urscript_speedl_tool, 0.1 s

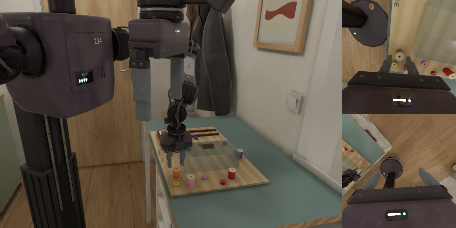R -13 109 367, 0 100 0, -40 0 -92, 110. L 24 482 792, 0 100 0, 96 0 29, 40. Base. Camera 559, 0 34 94, 100 -1 0

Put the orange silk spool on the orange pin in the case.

speedl(in_tool([0.000, 0.000, 0.000, 0.00, 0.00, 0.00]), a=5) # right
rq_move(0) # right
speedl(in_tool([0.003, 0.000, 0.028, 0.00, 0.00, 0.00]), a=5) # left
rq_move(163) # left
set_base([0.000, 0.000, 0.00])
